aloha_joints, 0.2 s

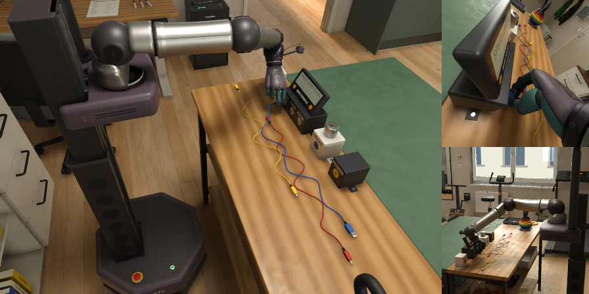R joints 7 91 59 58 87 -98 -23, 619 69 46, 5 -6 -100, -25 -97 4, 9, tips 14 34 124, 23 58 125, 6 58 124, -10 43 56, -22 41 51. Torso joints 831. Base. Camera 103 -832 816, 21 67 -71, 96 -29 1
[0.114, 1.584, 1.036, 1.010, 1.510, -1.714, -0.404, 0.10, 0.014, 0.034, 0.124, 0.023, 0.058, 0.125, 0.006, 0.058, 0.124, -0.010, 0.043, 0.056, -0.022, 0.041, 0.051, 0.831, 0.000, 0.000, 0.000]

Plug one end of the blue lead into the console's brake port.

[0.090, 1.591, 1.032, 0.969, 1.512, -1.730, -0.404, 0.00, 0.023, 0.075, 0.101, 0.019, 0.033, 0.113, 0.005, 0.039, 0.114, -0.010, 0.042, 0.056, -0.021, 0.041, 0.052, 0.831, 0.000, 0.000, 0.000]
